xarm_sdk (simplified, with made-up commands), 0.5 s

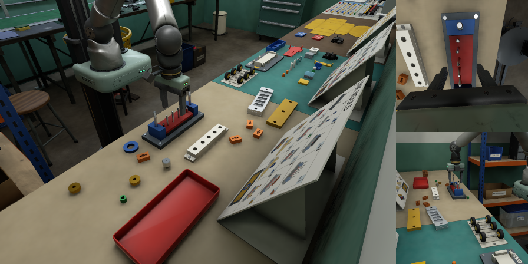R 566 -108 84, 0 0 -100, -100 -5 0, 66. Camera 1042 -588 516, -48 62 -63, 79 61 0
arm.set_servo_cartesian([565.9, -108.1, 83.6, -179.9, 0.1, -87.2])
arm.set_gripper_position(508)

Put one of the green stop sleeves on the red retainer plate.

arm.set_servo_cartesian([536.7, -33.1, 136.3, -180.0, -0.3, -73.6])
